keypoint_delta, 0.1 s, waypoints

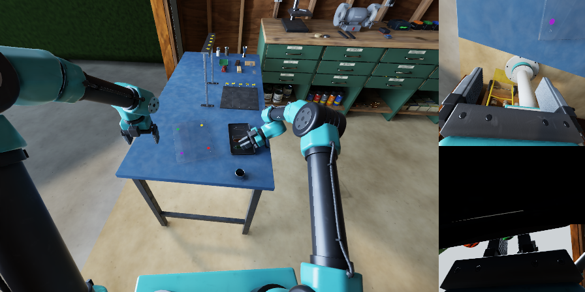R 124 712 665, -85 50 -17, 20 0 -98, 19. L -298 518 514, 0 100 0, 100 0 4, 94. Camera 740, 0 74 68, 100 0 0

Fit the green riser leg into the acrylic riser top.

R489459500506502481498502519
